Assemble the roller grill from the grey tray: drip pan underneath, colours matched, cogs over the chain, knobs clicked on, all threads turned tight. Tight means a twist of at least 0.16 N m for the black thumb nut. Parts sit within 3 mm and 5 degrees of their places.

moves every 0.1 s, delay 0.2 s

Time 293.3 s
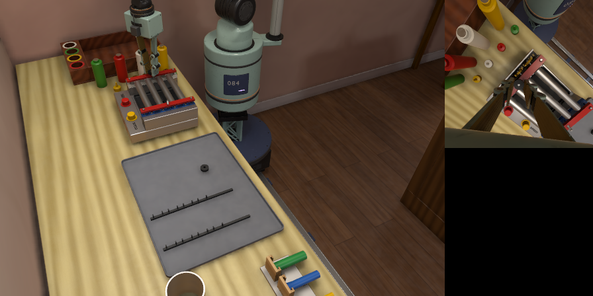C544 R427709589501600500585499447029e473524631

hold
R500500500500494500500
R500500500500483500500
R500500500500472500500
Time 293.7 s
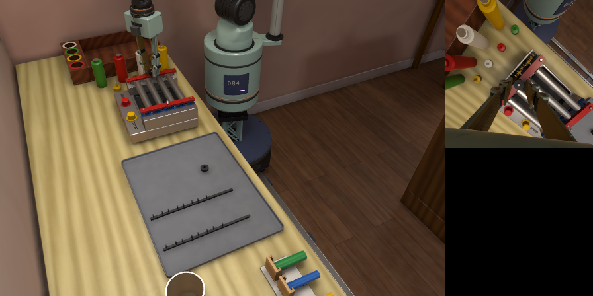C544 R427709589500600500585500447039e473524631

R500500500500464500500
R500500500500461500500
R500500500500460500500
R500500500500460500500
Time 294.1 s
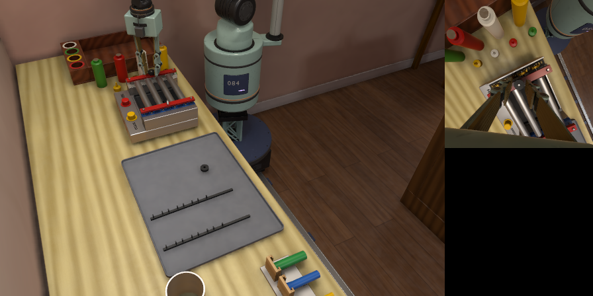C544 R427709589500600500599500489039e473524631

R500500500500460500500
R500500500500460500500
R500500500500460500500
R500500500500460500500
